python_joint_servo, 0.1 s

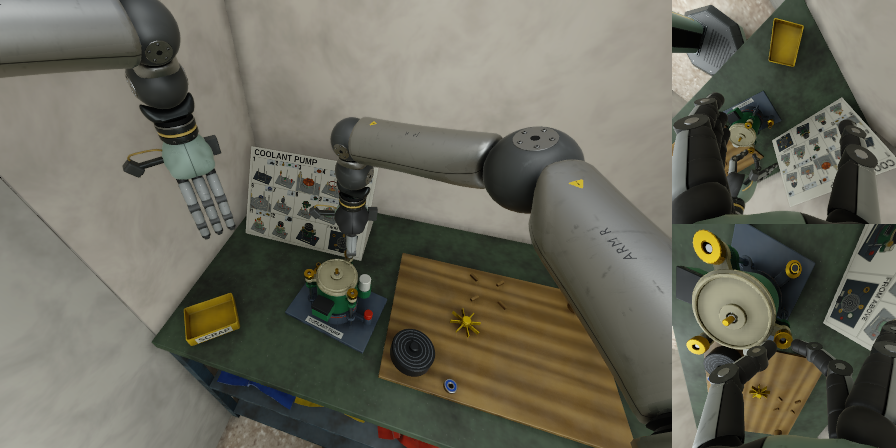R joints 93 5 -109 59 -75 13 146, 628 -44 1038, -1 1 -100, 100 0 -1, 16, tips 0 -18 145, 23 103 129, 0 16 147, -23 102 129. L joints 126 31 -126 88 -76 31 -9, 587 246 1226, -1 0 -100, 87 49 0, 126, tips 0 76 145, 23 -74 147, 0 -74 147, -23 -74 147. Torso joints 888. Base. Head -1 45. Camera 139 0 1617, 70 -1 -71, -2 -100 0
right.servo_j([1.628, 0.084, -1.908, 1.036, -1.305, 0.222, 2.543])
right.gripper.move(0.016)
right.move_thumb(0.000, -0.018, 0.145)
right.move_index(0.023, 0.103, 0.129)
right.move_middle(0.000, 0.016, 0.147)
right.move_ring(-0.023, 0.102, 0.129)
left.servo_j([2.199, 0.539, -2.194, 1.535, -1.329, 0.537, -0.164])
left.gripper.move(0.126)
left.move_thumb(0.000, 0.076, 0.145)
left.move_index(0.023, -0.074, 0.147)
left.move_middle(0.000, -0.074, 0.147)
left.move_ring(-0.023, -0.074, 0.147)
torso.move(0.888)
base.move(0.000, 0.000, 0.000)
head.move(-0.019, 0.786)

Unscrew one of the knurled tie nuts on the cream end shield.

right.servo_j([1.584, 0.094, -1.831, 1.012, -1.349, 0.152, 2.845])
right.move_index(0.023, 0.102, 0.129)
right.move_ring(-0.023, 0.101, 0.130)
left.servo_j([2.197, 0.539, -2.194, 1.536, -1.329, 0.536, -0.164])
